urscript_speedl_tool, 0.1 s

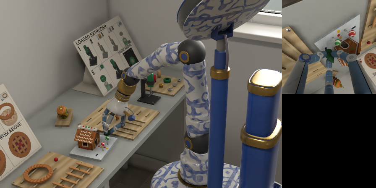R -174 1036 1626, -42 91 -8, -89 -42 -17, 15, tips 0 -15 146, 14 8 146, -13 8 146. Base. Camera 1085, -2 48 88, 100 4 0

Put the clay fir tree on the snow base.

speedl(in_tool([0.000, -0.002, 0.022, -0.03, -0.03, -0.01]), a=5)
rq_move(255)
set_thumb([0.000, 0.000, 0.000])
set_index([0.000, 0.000, 0.000])
set_middle([0.000, 0.000, 0.000])
set_base([0.000, 0.000, 0.00])
